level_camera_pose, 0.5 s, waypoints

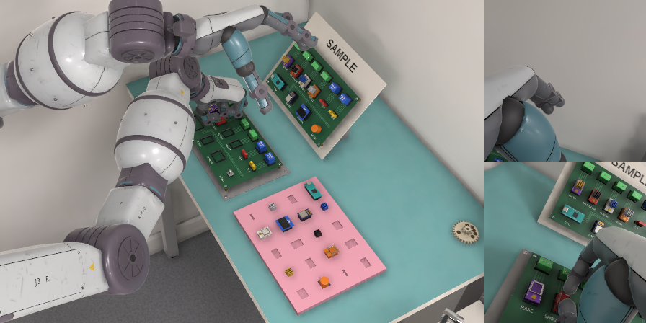R -44 1138 1075, -3 100 5, 93 1 37, 1, tips 24 42 133, 27 72 135, 9 56 79. L 71 722 791, 70 66 -26, -51 21 -84, 119, tips 21 14 152, 30 -130 154, 6 -130 154. Base. Camera 1988, 0 77 64, 100 0 0
R489785519497600505593501537001t500500500i500500500m500500500 L518680448570566474449521416119t500500500i500500500m500500500 B500500500

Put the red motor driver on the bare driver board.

R489789519496600505593502537000t501507497i501494497
